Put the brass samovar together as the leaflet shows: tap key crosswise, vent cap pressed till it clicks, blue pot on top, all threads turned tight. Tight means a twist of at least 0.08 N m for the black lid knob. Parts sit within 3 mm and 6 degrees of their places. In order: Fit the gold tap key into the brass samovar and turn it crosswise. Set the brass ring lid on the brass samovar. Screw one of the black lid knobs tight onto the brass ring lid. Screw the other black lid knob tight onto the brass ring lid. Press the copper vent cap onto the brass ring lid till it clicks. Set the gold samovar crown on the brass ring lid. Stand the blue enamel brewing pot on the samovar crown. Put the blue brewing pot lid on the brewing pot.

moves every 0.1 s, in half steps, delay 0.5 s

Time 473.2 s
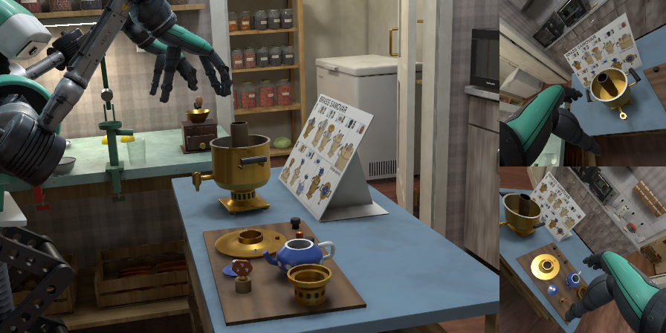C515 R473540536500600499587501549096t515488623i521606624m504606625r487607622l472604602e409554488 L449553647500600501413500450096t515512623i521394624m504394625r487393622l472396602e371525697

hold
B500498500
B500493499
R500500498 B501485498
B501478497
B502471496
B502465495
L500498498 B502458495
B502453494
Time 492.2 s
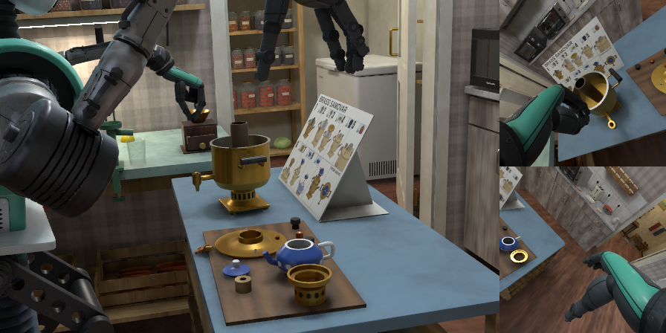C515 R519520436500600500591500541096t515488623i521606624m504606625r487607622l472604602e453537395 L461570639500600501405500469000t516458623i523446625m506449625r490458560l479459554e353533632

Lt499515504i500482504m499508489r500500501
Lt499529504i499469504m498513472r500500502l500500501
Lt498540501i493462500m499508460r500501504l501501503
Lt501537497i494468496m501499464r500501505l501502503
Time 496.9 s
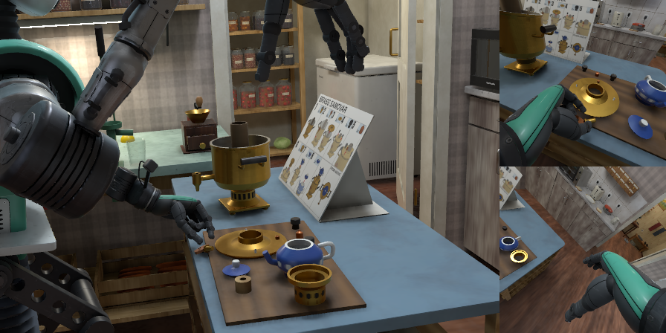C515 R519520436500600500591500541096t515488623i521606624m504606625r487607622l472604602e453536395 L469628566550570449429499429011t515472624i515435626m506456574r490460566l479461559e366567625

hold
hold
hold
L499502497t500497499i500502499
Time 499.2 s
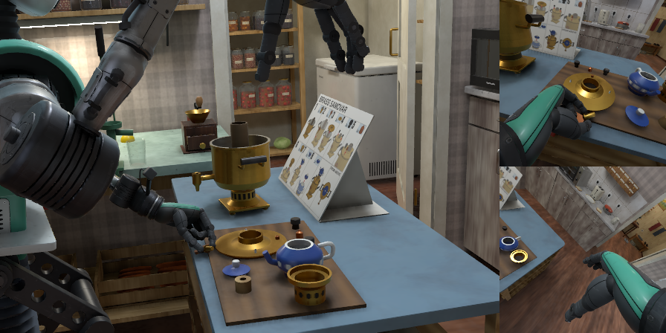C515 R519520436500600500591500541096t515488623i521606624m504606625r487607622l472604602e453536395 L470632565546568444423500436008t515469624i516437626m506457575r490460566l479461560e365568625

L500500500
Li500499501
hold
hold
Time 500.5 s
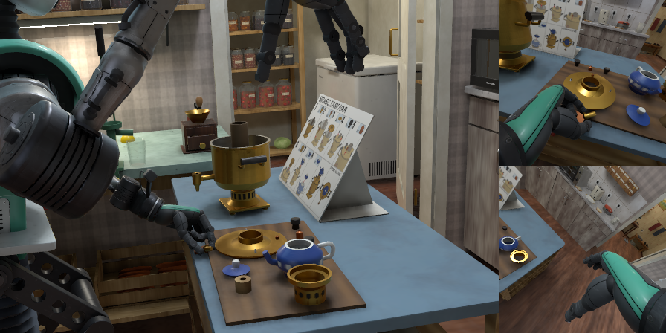C515 R519520436500600500591500541096t515488623i521606624m504606625r487607622l472604602e453536395 L470633565546568444423500436006t515469625i516438626m506457575r490460566l479461560e366568625

Lm500500497r500500497l501499497
Lm500500497r500500497l501500497
Lm500500497r500500497
Lm500500497r500500497l500500498
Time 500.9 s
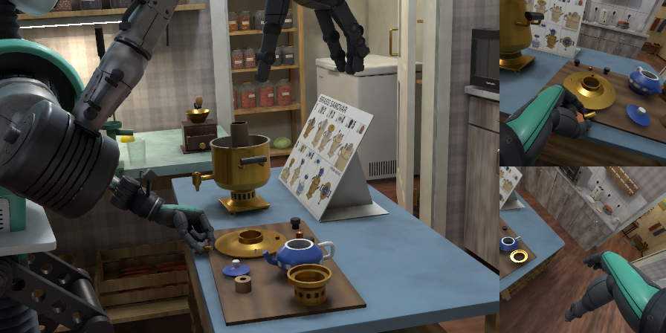C515 R519520436500600500591500541096t515488623i521606624m504606625r487607622l472604602e453537395 L470633565546568444423500436005t515468624i516440625m506456573r490460565l479461559e366568625

hold
Lt501491497i502509497m500500497r500499498l500499498
Lm500500497r500499498
Lm500500497l500499498
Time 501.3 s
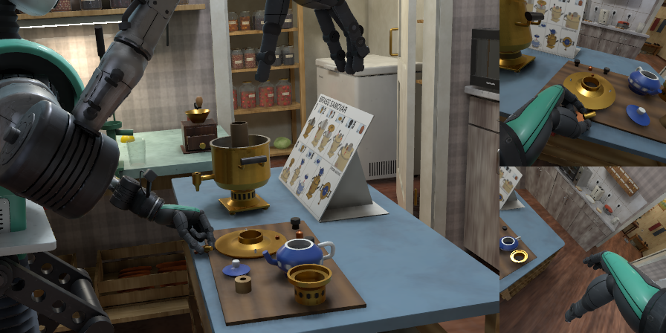C515 R519520436500600500591500541096t515488623i521606624m504606625r487607622l472604602e453536395 L470633565546568444423500436005t515468625i515439626m506456569r491460561l479461555e366568625

Lm500500497r499499498
hold
hold
L500490500m500499499r500498499l500499499
L498480499
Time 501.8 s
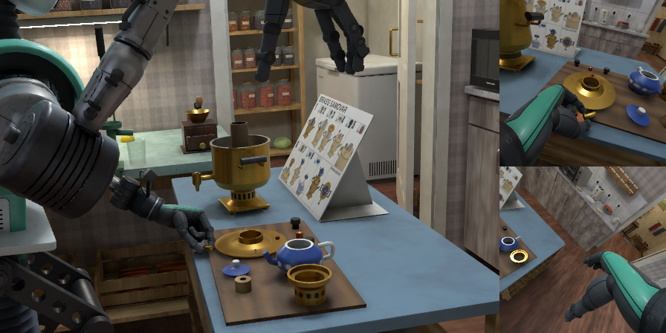C515 R519520436500600500591500541096t515488623i521606624m504606625r487607622l472604602e453536395 L470633565546568444423500436005t515468624i516440625m506456565r491459558l479459552e366568625

L500474500
L500476500
L500486500
L500494500
Lt502488497i501510497
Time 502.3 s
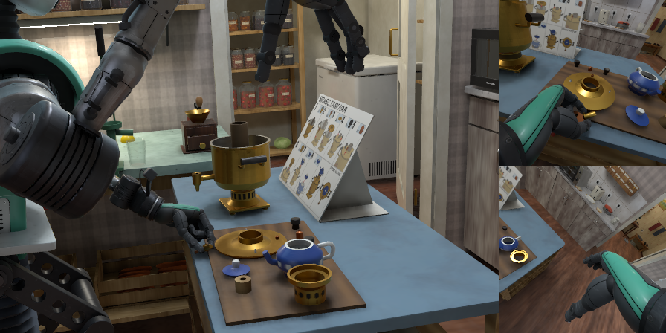C515 R519520436500600500591500541096t515488623i521606624m504606625r487607622l472604602e453536395 L470631565546568444423500436005t515468624i516440625m506455563r490457556l478458551e366567626

Lt502486496i501512496
Lt502484495i502514495
Lt502483495i503517494
Lt502481494i503519493
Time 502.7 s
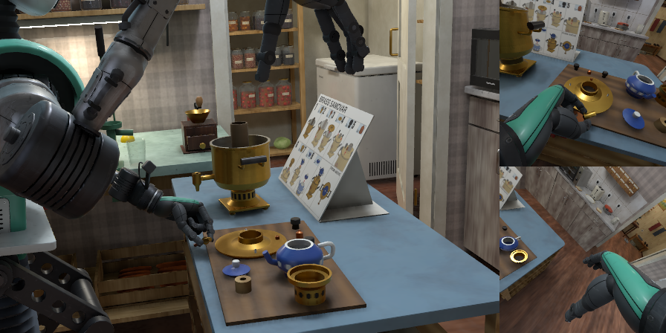C515 R519520436500600500591500541096t515488623i521606624m504606625r487607622l472604602e453536395 L469628565546568444423500436005t515468624i516440625m506455563r490457556l478458551e366565626

Lt502481493i503520492
L500496500
L500482504504500500500
L499468511509500500500
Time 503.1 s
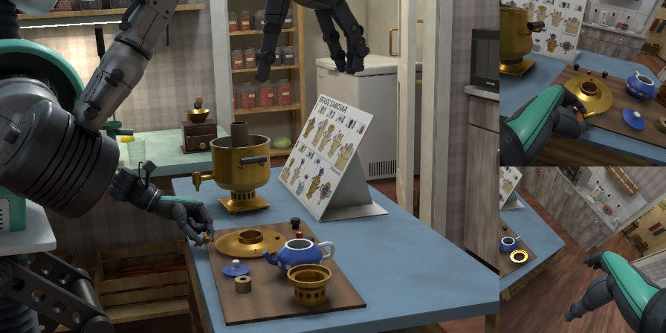C515 R519520436500600500591500541096t515488623i521606624m504606625r487607622l472604602e453536395 L470628565546568444423500436005t515467624i516440626m506455563r490457556l478458551e366565626

L496466521520502501500
L495470531530504502500
L496474538538504504500
L497474541540504505500
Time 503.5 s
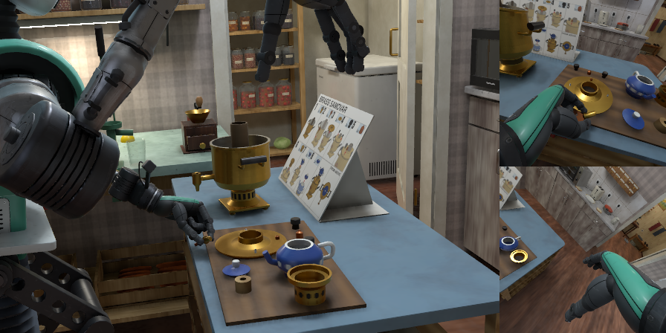C515 R519520436500600500591500541096t515488623i521606624m504606625r487607622l472604602e453537395 L470626566546569444423500436004t515467624i517440626m506455563r490457556l478458551e365564627

L496476543539504507500
L494478542537504506500t504481494
L495478540537504506500
L495478540539506507500e503480506
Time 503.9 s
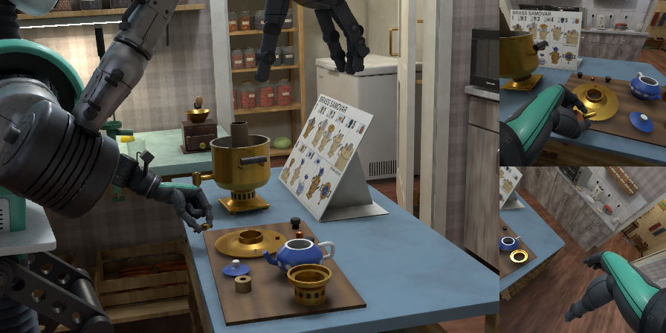C515 R519520436500600500591500541096t515488623i521606624m504606625r487607622l472604602e453536395 L469620572544580459422512439004t515466624i517440626m506455563r490457556l478458551e365559629

L495480540540506510500
L497480541538506509500
L497478541538506509500
L497480541538506509500
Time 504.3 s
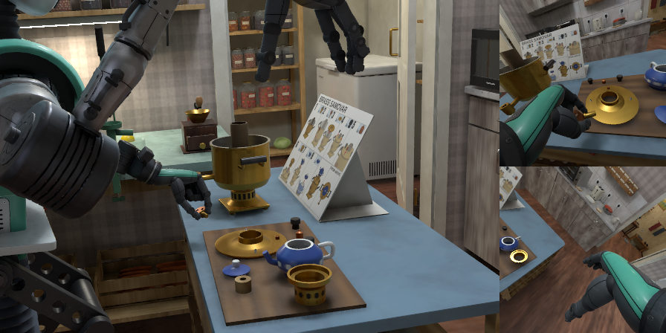C515 R519520436500600500591500541096t515488623i521606624m504606625r487607622l472604602e453536395 L467616582539590481419525447004t516467624i517440626m506455563r490457556l478458551e364555630

L495480540537504511500
L495480540539504511500
L497480541538506513500
L497482541538506513500
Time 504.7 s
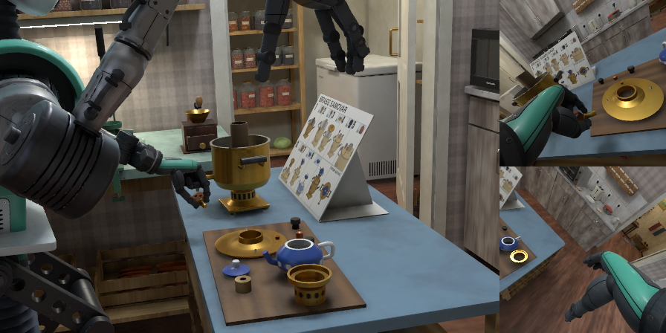C515 R519520436500600500591500541096t515488623i521606624m504606625r487607622l472604602e453537395 L466612592533594507415533459004t516467624i517440626m506455563r490457556l478458551e364552631

L495482540536504512500
L495482540536504512500
L496482543537504515500
L496482543537504515500
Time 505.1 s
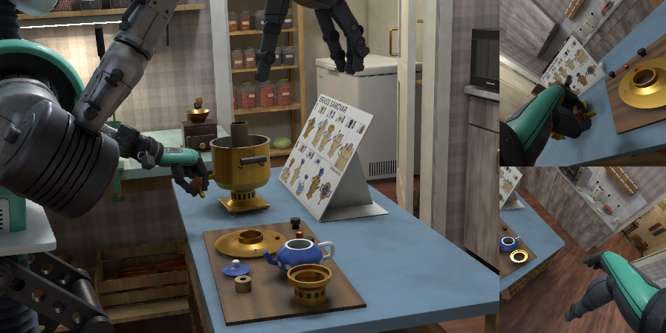C515 R519520436500600500591500541096t515488623i521606624m504606625r487607622l472604602e453537395 L465608602526591532410535473004t516467624i517440626m506455563r490457556l478458551e364550632

L497484541537504515500
L495484540536502517500t503484494i501517493e508492502
L495484540536502517500t502490497i500511496
L496484543536502517500t502492497i500509497
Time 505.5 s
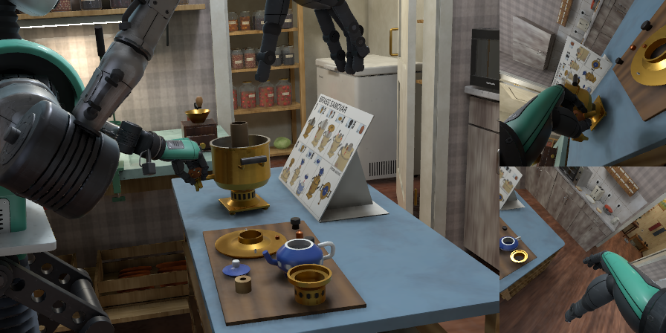C515 R519520436500600500591500541096t515488623i521606624m504606625r487607622l472604602e453537395 L464604612519581555406532486004t516467624i517440626m506455563r490457556l478458551e365549632

L496488543535502519500t500491498i501508498
L496488543535500519500
L494494542534500518500
L494500537530500516500
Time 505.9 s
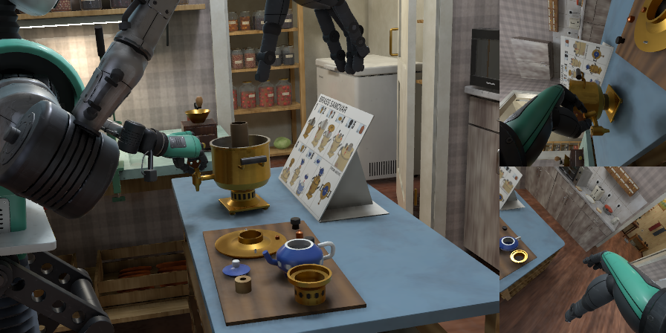C515 R519520436500600500591500541096t515488623i521606624m504606625r487607622l472604602e452536395 L463600622512566575403523495005t517468624i516440625m506455562r490457556l478458551e366548632

L496508529525500513500
L499512520518500509500
L500510509t499491497
hold
